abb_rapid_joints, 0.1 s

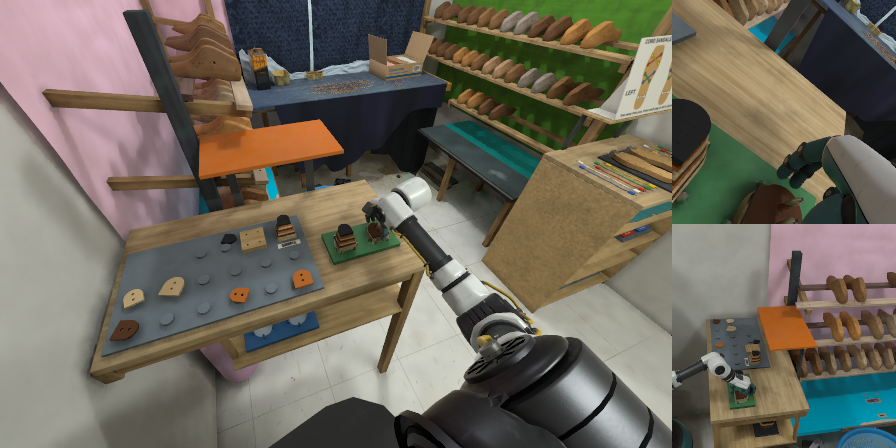R joints 13 40 95 31 -71 15, 500 -464 45, 0 0 -100, 98 -20 0, 70, tips 15 4 124, 24 89 126, 6 89 126, -10 41 63, -21 40 57. Torso joints 457. Base. Head -31 44. Camera 61 -49 624, 62 -38 -69, -52 -85 0
MoveAbsJ [12.8,39.7,95.2,31.1,-70.8,15.1], vmax, fine, tool0;
g_MoveTo 69.9;
Set_thumb [15.0,4.1,124.3];
Set_index [24.0,89.1,125.7];
Set_middle [6.5,89.0,125.6];
Set_ring [-10.3,41.3,62.7];
Set_little [-21.5,39.7,56.6];
Set_torso [457.1];
Set_base [0.0,0.0,0.0];
Set_head [-31.5,43.5];

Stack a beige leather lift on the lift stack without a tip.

g_MoveTo 69.5;
Set_index [23.9,89.5,125.6];
Set_middle [6.4,89.4,125.6];
Set_ring [-10.3,41.2,64.7];
Set_little [-21.5,39.5,58.5];
